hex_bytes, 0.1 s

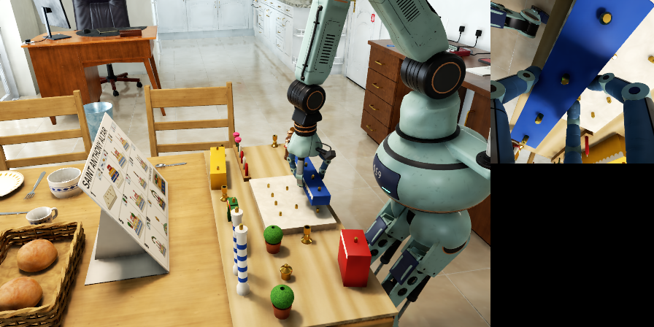R 156 566 973, 4 100 9, -99 5 -16, 49, tips 0 -49 147, 23 14 145, -18 12 146. Base. Camera 663, -1 47 88, 100 2 0

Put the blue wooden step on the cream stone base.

83A7FB85D800800800C45800800800800800800800800800800800800
